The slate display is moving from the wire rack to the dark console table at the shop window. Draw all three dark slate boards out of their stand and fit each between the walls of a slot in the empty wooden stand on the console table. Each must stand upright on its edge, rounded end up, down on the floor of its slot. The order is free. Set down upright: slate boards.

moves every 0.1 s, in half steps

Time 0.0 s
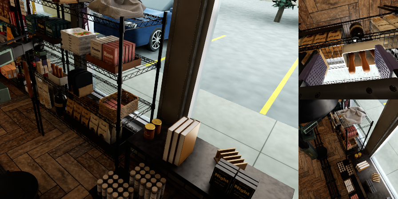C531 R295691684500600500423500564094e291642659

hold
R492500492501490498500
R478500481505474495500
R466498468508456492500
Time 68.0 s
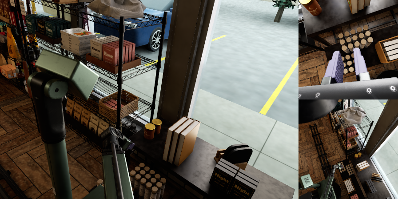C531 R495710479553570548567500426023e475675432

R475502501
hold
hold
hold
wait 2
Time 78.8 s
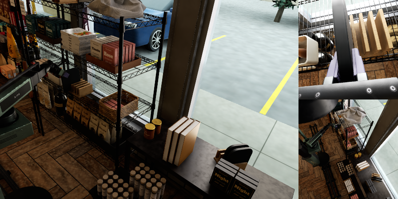C531 R349707668548566558577500436018e323675615

R446496432
R446496432
R446496432
R446496432
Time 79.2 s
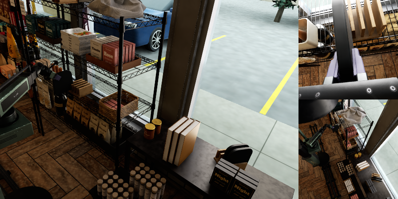C531 R337707653548566558577500436018e314675600

R444496433502502499500
R434500435500508500500
R428502437499514502500
R430504443499516502500
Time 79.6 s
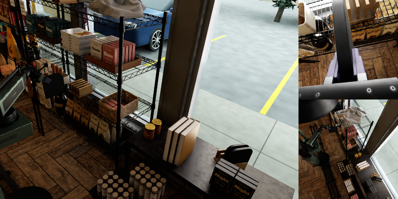C531 R323708639551568554573500432018e302675587

R438504449499514502500
R452502462501510502500
R468498474502506499500
R484496486
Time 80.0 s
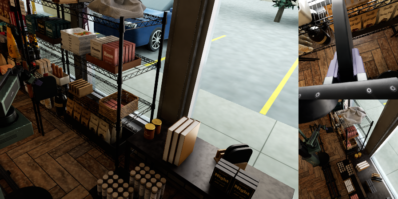C531 R312709630553570548567500426018e293675582

hold
hold
hold
hold
R500496500503502497500 B500498500
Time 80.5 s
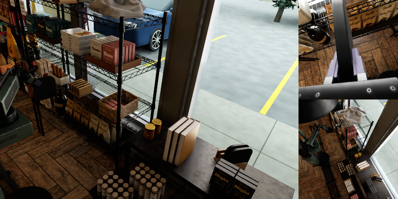C531 R312709629553570548567500426018e292675581

B500493500
R499496498 B500488500
B500483500
B500478501
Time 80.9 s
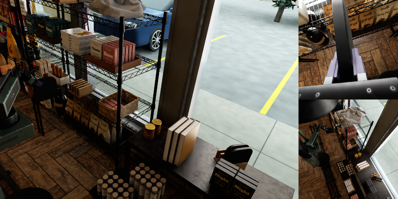C531 R315709626554569548566500425018e296675579

B500473501
B500468501
B500464500
B500459500
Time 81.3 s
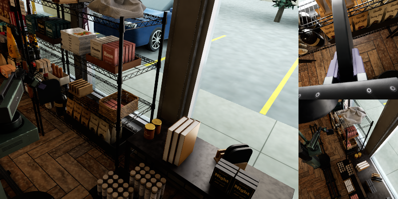C531 R326709618554569548566500425018e306675570

B500455501
B500452501
R499496498 B500448501
B500445501
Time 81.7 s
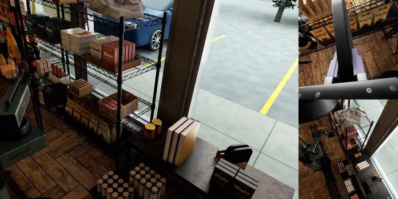C531 R342709604554569548567500425018e322675556

B500441501
B500438501
B500436501
B500434501
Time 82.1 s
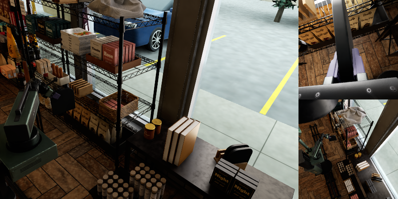C531 R362709587553569548567500426018e343675539

B500432502
B500430502
B500429501
B500428501
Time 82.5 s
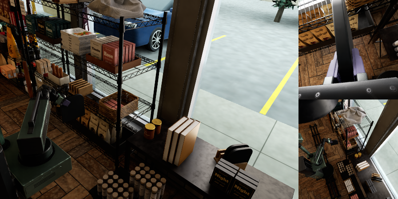C531 R386709567553569548567500426018e367675519

B499428501
B499427501
B500427501
B499428502
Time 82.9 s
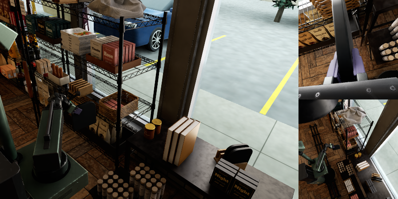C531 R411709547553569549567500426018e392675499

B499428502
B500429501
B499431501
B499433501
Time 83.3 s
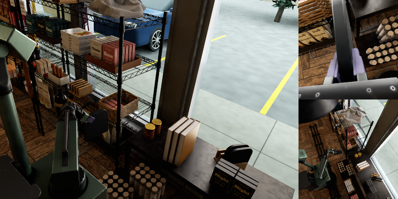C531 R435709527553569549568500426018e416675479

B499435501
B499437501
B499440502
B499443501
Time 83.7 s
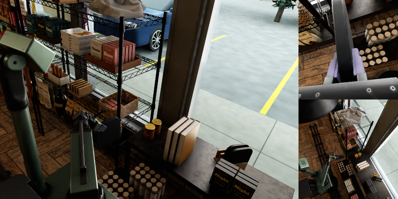C531 R456709509553569549568500427018e437675460

B499446501
B499450501
B499454501
B499458501
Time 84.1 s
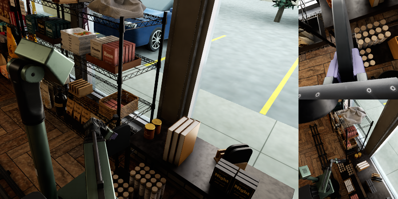C531 R473709494552569549568500427018e455675446

B500462501
B499466500
B499471500
B500475501
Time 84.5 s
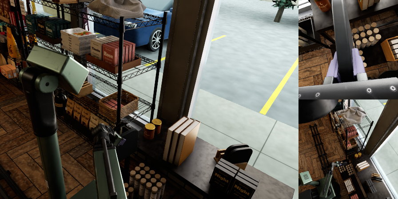C531 R485709484552569549568500427018e467675436

B499480501
B499485500
B500490500
hold
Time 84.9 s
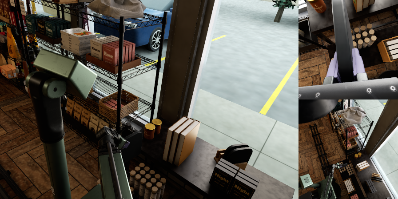C531 R490709480552569549568500427018e472675432

hold
hold
hold
hold
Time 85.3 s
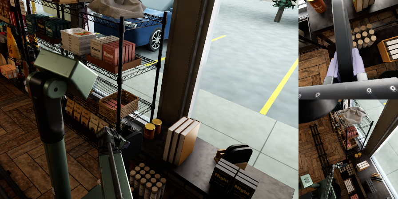C531 R490709480552569549568500427018e472675432

hold
R499498498
R499506498e498512499
R499520498e498524499
R499530498e498534499
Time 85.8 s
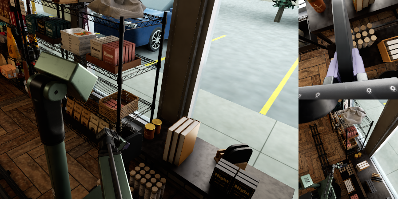C531 R490712480552569549568500427018e472678432

R499526498e498530499
R500512500e501516502
hold
R498494499
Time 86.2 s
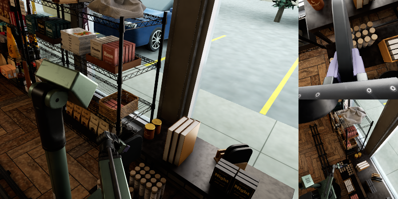C531 R490716480552569549568500427018e472682432

hold
hold
R527496499501506498500
R553496497501512498500
